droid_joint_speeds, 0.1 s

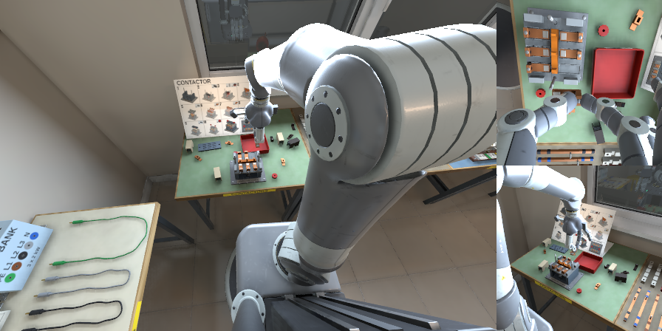R joints -60 5 -51 114 -15 69 -16, 501 86 195, 7 1 -100, 99 8 7, 3, tips 0 -15 175, 30 99 175, 0 11 178, -30 98 175. Torso joints 645. Base. Head -3 56. Camera 10 151 702, 56 -3 -83, -6 -100 0

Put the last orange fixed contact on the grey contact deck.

[0.23, 0.33, 0.16, 0.27, 0.54, -0.53, -0.07, 1.00, 0.000, 0.000, 0.000, 0.000, 0.000, 0.000, 0.000, 0.000, 0.000, 0.000, 0.000, 0.000, 0.000, 0.000, 0.000, 0.00, 0.00, 0.00]
